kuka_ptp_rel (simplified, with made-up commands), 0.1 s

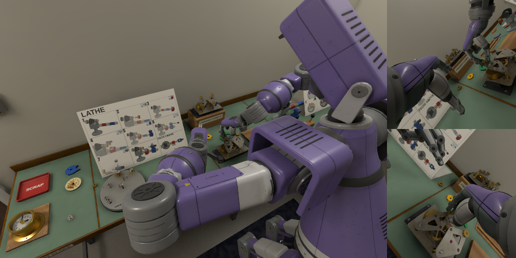R joints 115 18 -107 119 44 -73 93, 430 65 76, -1 0 -100, 94 34 -1, 8, tips 14 35 124, 24 59 126, 6 58 125, -10 43 55. L joints 17 97 -23 139 -13 -20 88, 419 215 120, 42 -19 -89, -74 49 -45, 96, tips 15 12 123, 24 -105 124, 6 -106 125, -10 -40 66. Torso joints 445. Base. Camera -74 507 713, 66 -34 -67, -46 -89 0

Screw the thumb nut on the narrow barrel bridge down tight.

R: PTP_REL {A1 -1.10, A2 -3.76, A3 1.50, A4 -3.09, A5 2.88, A6 -8.13, A7 9.07}
R: GRIP(0.0)
L: PTP_REL {A1 0.44, A2 0.34, A3 -0.24, A4 0.15, A5 -0.23, A6 -0.02, A7 0.51}
SET_torso({t1 -1.1})
